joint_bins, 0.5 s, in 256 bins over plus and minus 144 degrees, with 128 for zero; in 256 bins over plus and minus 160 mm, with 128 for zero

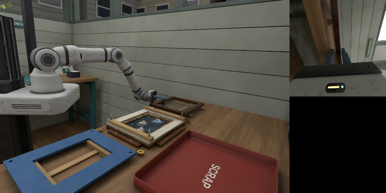R joints -36 80 69 -98 85 59, 725 210 25, 71 -70 0, 0 0 100, 25. Torso joints 521. Base. Camera 466 -892 351, 11 96 -26, 99 -10 5

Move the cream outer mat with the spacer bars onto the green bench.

126 127 130 130 128 129 58 128 128 128 128
